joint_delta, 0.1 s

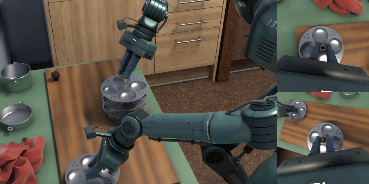R joints 116 20 -114 98 -93 47 47, 539 13 947, 47 33 -82, 58 -82 0, 17. L joints 98 45 -118 82 -102 39 37, 644 280 822, 57 -9 -82, -16 -99 0, 23. Torso joints 296. Base. Camera 581 986 1611, -7 -79 -60, -100 9 0

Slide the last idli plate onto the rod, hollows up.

R487498490504475488517483 L501500501500501501499478 B500500500
